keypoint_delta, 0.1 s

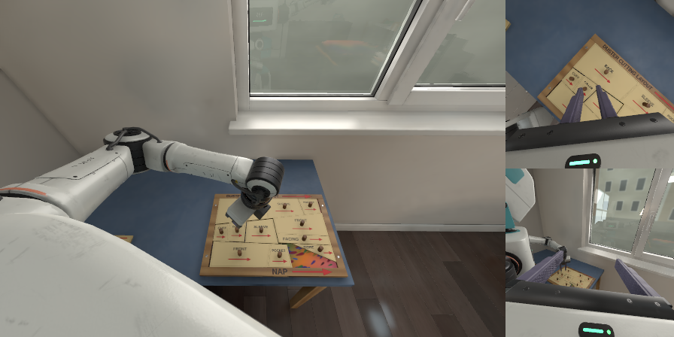R 435 64 -89, -47 13 87, 88 8 46, 128. L -35 496 269, -23 95 19, 63 0 77, 32. Base. Head 26 46. Camera 587, 0 72 70, 100 0 0

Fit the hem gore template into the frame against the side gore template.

R500500500 L449498506487500497498500490 B500500500 E499499
